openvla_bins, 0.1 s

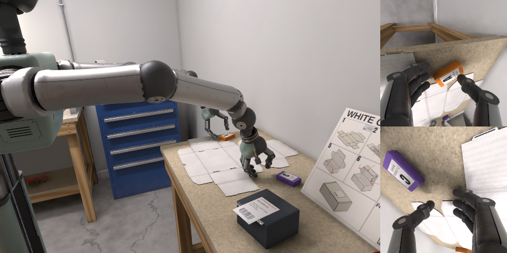R 258 152 958, 37 76 54, -93 35 14, 36, tips 0 -28 145, 23 26 146, 0 26 146, -23 26 146. L 156 23 1332, 50 86 13, 86 -51 6, 54, tips 0 37 145, 23 -35 147, 0 -35 147, -23 -35 147. Base. Camera 1367, -7 -94 -33

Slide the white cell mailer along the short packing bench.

127 129 128 128 128 128 74 128 128 128 128 128 128 128 128 128 128 128 128 127 129 128 128 128 128 110 128 128 128 128 128 128 128 128 128 128 128 128 128 128 128
